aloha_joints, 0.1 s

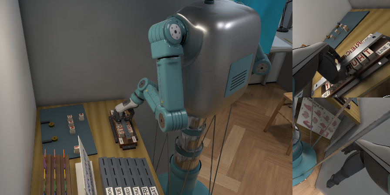R joints -32 29 -29 121 5 -49 -2, 161 -151 -5, -11 -10 -99, 76 63 -15, 96, tips 15 -12 123, 21 106 124, 4 106 125. L joints -27 13 -23 123 -38 -89 86, 228 260 42, -1 1 -100, -50 -86 -1, 6, tips 18 -32 107, 18 -60 109, 7 -45 63. Torso joints 431. Base. Camera -578 987 869, 57 -63 -53, -71 -70 7
[-0.472, 0.229, -0.399, 2.151, -0.665, -1.547, 1.497, 0.06, 0.018, -0.032, 0.107, 0.018, -0.060, 0.109, 0.007, -0.045, 0.063, -0.554, 0.500, -0.502, 2.107, 0.084, -0.851, -0.027, 1.00, 0.015, -0.012, 0.123, 0.021, 0.106, 0.124, 0.004, 0.106, 0.125, 0.431, 0.000, 0.000, 0.000]

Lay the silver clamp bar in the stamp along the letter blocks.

[-0.472, 0.228, -0.398, 2.148, -0.665, -1.545, 1.498, 0.07, 0.018, -0.030, 0.107, 0.018, -0.062, 0.108, 0.007, -0.045, 0.063, -0.554, 0.500, -0.502, 2.107, 0.084, -0.851, -0.027, 1.00, 0.015, -0.012, 0.123, 0.021, 0.106, 0.124, 0.004, 0.106, 0.125, 0.431, 0.000, 0.000, 0.000]
